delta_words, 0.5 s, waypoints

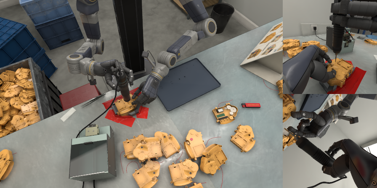R -89 536 361, 54 -10 -84, 84 2 54, 39, tips 18 21 125, 23 75 125, 6 73 126, -10 43 56, -22 42 51. L -63 683 377, -71 66 -26, -3 34 94, 13, tips 15 -27 124, 15 -67 125, 6 -43 74, -10 -41 67, -21 -39 60. Base. Camera 738, -4 86 51, 100 4 0

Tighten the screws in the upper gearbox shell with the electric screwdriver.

R right 10 down 14 near 2 tipaway 0 close 16t498510498i499494499m500495499r500500501l500500500 L left 1 down 3 tipright 1 open 6t495506501i500500500m500500500r500500500l500500499 B500500500
